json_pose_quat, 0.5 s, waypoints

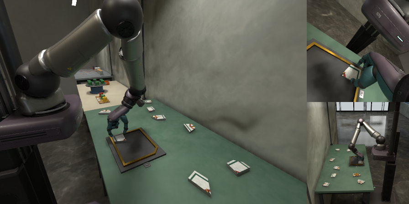R 295 43 50, -1 -1 -100, -99 -12 2, 30, tips 15 15 124, 15 77 125, 6 43 73, -10 40 65, -21 39 59. Base. Camera 259 -558 425, 32 88 -35, 94 -34 0
{"arm": {"position": [0.295, 0.043, 0.050], "rotation": [0.007, 0.747, -0.665, -0.004], "gripper": 0.030, "thumb": [0.015, 0.015, 0.124], "index": [0.015, 0.077, 0.125], "middle": [0.006, 0.043, 0.073], "ring": [-0.010, 0.040, 0.065], "little": [-0.021, 0.039, 0.059]}, "base": [0.000, 0.000, 0.000]}

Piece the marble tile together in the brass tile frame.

{"arm": {"position": [0.340, -0.020, 0.064], "rotation": [0.002, 0.540, -0.841, -0.007], "gripper": 0.033, "thumb": [0.015, 0.014, 0.124], "index": [0.015, 0.080, 0.125], "middle": [0.006, 0.043, 0.074], "ring": [-0.010, 0.040, 0.066], "little": [-0.021, 0.039, 0.060]}}
